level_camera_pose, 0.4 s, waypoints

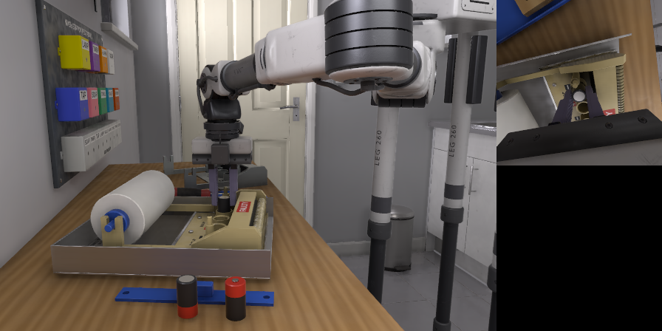R -49 213 776, 1 100 1, 100 -1 -7, 24. Base. Camera 278, 0 19 98, 100 1 0
R488553444501600501600499493024 B500500500

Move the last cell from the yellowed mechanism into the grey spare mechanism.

R488544444501600501600499493018
